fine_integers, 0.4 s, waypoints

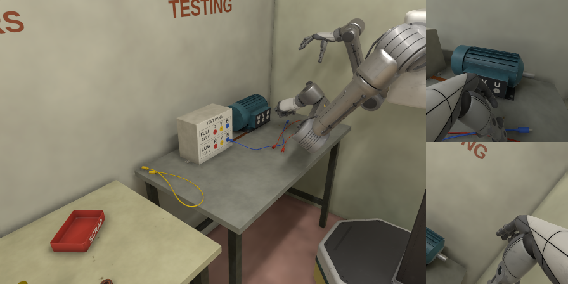R 598 -290 356, 47 1 -88, 88 0 47, 104, tips 9 -10 133, 25 112 135, 7 113 135, -11 113 131. L 612 -105 81, 31 -54 -78, -84 -53 4, 9, tips 17 -32 122, 18 -69 124, 7 -47 80, -11 -43 71. Base. Camera -112 1195 649, 62 -64 -45, -73 -68 -4
59810,-29038,35590,19430,19505,4950,10370,876,-1001,13306,2488,11229,13490,650,11272,13533,-1137,11316,13132,61228,-10537,8117,23514,-12732,7901,949,1669,-3245,12221,1813,-6941,12358,654,-4688,7997,-1116,-4341,7128,0,0,0

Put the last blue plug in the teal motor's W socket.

59796,-29061,35581,19431,19501,4944,10370,875,-1001,13306,2487,11229,13490,650,11272,13533,-1137,11316,13132,62008,-12848,3946,21602,-15639,7180,1014,1650,-3167,12248,1797,-6936,12351,620,-4699,8012,-1116,-4343,7100,0,1,0
